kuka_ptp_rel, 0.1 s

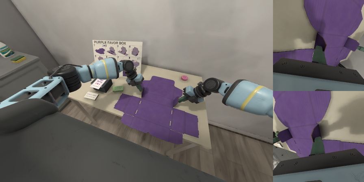R joints 106 30 -108 71 118 -51 28, 588 -129 64, 2 47 -88, 0 -88 -47, 0. L joints 94 33 -85 70 102 -64 29, 590 148 64, 0 -48 -88, -1 -88 48, 0. Torso joints 444. Base. Head 20 50. Camera 164 27 573, 60 22 -77, 34 -94 0

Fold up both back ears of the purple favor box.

R: PTP_REL {A1 0.64, A2 -2.96, A3 -1.06, A4 -1.45, A5 -1.34, A6 -1.23, A7 2.44}
R: GRIP(0.3)
L: PTP_REL {A1 0.80, A2 -2.07, A3 -1.34, A4 -0.11, A5 -2.43, A6 -0.33, A7 2.91}
